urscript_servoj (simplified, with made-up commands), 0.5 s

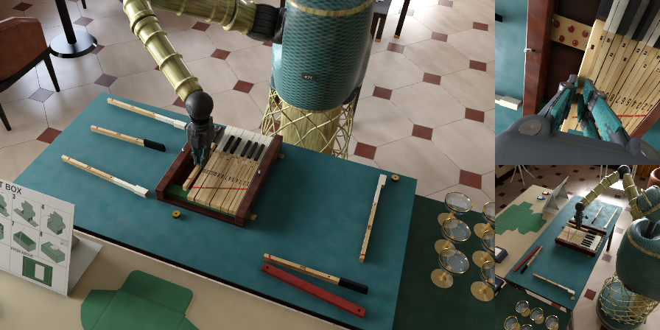R joints 132 52 38 122 -79 -63 61, 628 -283 905, 5 -1 -100, 8 100 -1, 11. Torso joints 586. Base. Camera 1642 158 2050, -66 -18 -73, -28 96 2
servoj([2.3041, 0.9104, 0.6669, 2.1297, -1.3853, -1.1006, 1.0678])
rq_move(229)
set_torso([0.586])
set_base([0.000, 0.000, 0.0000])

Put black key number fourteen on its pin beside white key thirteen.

servoj([2.2782, 0.9131, 0.6728, 2.1296, -1.4074, -1.0935, 1.0779])
rq_move(255)
set_torso([0.587])
